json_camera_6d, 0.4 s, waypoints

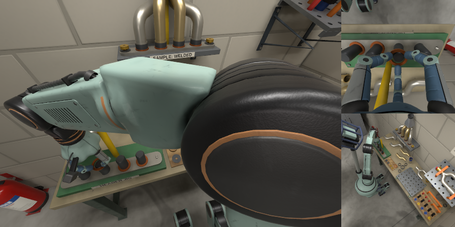R -249 164 422, 0 71 71, -97 -19 18, 32, tips 0 -23 146, 22 11 146, -21 11 146. Base. Head -14 45. Camera 1281, 0 -71 -70
{"arm": {"position": [-0.249, 0.164, 0.422], "rotation": [-0.260, 0.680, -0.685, -0.966, -0.185, 0.182], "gripper": 0.032, "thumb": [0.000, -0.023, 0.146], "index": [0.022, 0.011, 0.146], "middle": [-0.021, 0.011, 0.146]}, "base": [0.000, 0.000, 0.000], "head": [-0.251, 0.779]}

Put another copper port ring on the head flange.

{"arm": {"position": [-0.251, 0.178, 0.438], "rotation": [-0.260, 0.679, -0.687, -0.966, -0.185, 0.183], "gripper": 0.017, "thumb": [0.000, -0.019, 0.144], "index": [0.016, 0.009, 0.143], "middle": [-0.015, 0.009, 0.144]}, "base": [0.000, 0.000, 0.000], "head": [-0.251, 0.779]}
